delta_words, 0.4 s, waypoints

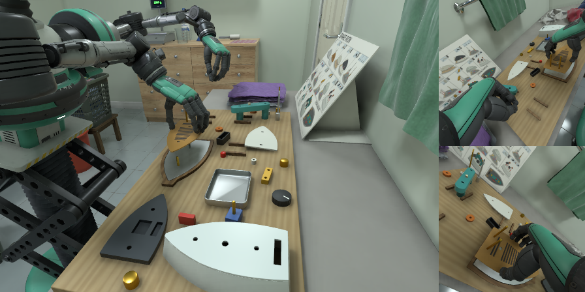R -97 269 613, 1 100 -3, 98 -2 -21, 69, tips 14 5 124, 21 88 125, 4 90 126, -12 81 122, -27 84 109. L -33 207 870, -17 97 -19, -75 -1 66, 0, tips 14 -43 124, 21 -52 126, 4 -53 125, -13 -51 121, -28 -53 109. Base. Camera 364, -2 48 88, 100 4 0

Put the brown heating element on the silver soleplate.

R left 2 down 20 near 20 tipaway 0 close 14t502524498i500487499m500492499r500500500l500500500 L away 1t500497499i500504499m500500500r500500500l500500500 B500500500
